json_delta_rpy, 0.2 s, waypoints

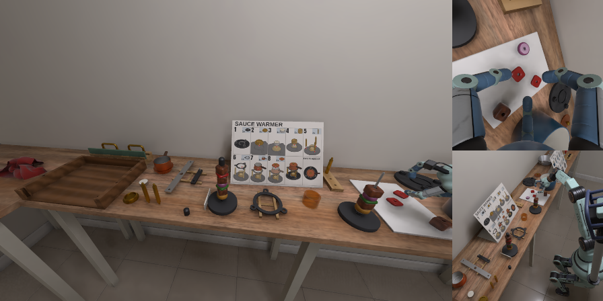R 498 -441 123, 64 3 -77, 41 -86 31, 54, tips 0 -37 141, 29 17 136, -29 17 136. Base. Camera 100 210 478, 88 0 -47, 0 -100 0

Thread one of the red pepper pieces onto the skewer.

{"arm": {"position": {"x": 0.9, "y": -9.1, "z": -27.8}, "rotation": {"roll": -0.2, "pitch": 0.0, "yaw": -0.1}, "grip": 0.35, "thumb": {"thumb_x": 0.0, "thumb_y": 2.2, "thumb_z": -2.9}, "index": {"index_x": -1.4, "index_y": -1.0, "index_z": 0.2}, "middle": {"middle_x": 1.5, "middle_y": -0.9, "middle_z": 0.2}}, "base": {"forward": 0.0, "left": 0.1, "turn_left": 0.0}}
